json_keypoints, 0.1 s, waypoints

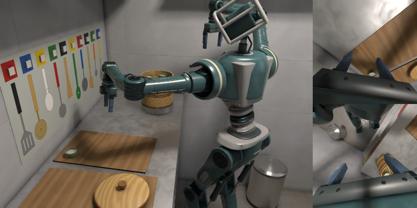R 277 -79 451, 0 0 -100, 0 100 0, 110. L 432 509 171, 1 12 -99, -99 16 1, 68. Base. Camera -636 999 711, 73 -55 -41, -60 -80 1
{"right": {"points": [277.5, -79.0, 570.7, 277.2, -143.8, 450.6, 277.4, -13.8, 450.8]}, "left": {"points": [430.7, 494.6, 290.2, 388.4, 515.6, 171.5, 475.1, 501.9, 170.6]}, "base": [0.0, 0.0, 0.000]}

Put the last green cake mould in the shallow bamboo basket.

{"right": {"points": [277.6, -79.0, 569.9, 277.3, -143.9, 449.8, 277.5, -13.9, 449.9]}, "left": {"points": [397.2, 604.2, 250.4, 357.5, 631.5, 132.0, 443.0, 611.6, 131.4]}, "base": [0.0, 0.1, 0.000]}
